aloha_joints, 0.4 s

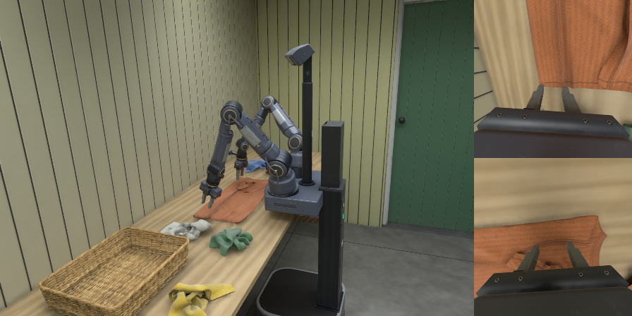R joints 15 43 11 108 -64 33 48, 479 -248 866, 16 -6 -98, -2 -100 6, 57. L joints 2 34 -15 122 -114 1 -2, 449 262 885, 37 -6 -93, -91 16 -37, 36. Torso joints 570. Base. Camera -413 1718 1612, 40 -87 -28, -91 -40 -5
[0.032, 0.598, -0.269, 2.132, -1.991, 0.023, -0.044, 0.33, 0.255, 0.748, 0.188, 1.885, -1.122, 0.571, 0.842, 0.51, 0.570, 0.000, 0.000, 0.000]

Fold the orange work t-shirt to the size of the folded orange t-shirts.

[0.037, 0.598, -0.264, 2.132, -1.993, 0.026, -0.044, 0.33, 0.204, 0.813, 0.085, 1.869, -1.199, 0.477, 1.224, 0.51, 0.570, 0.000, 0.000, 0.000]
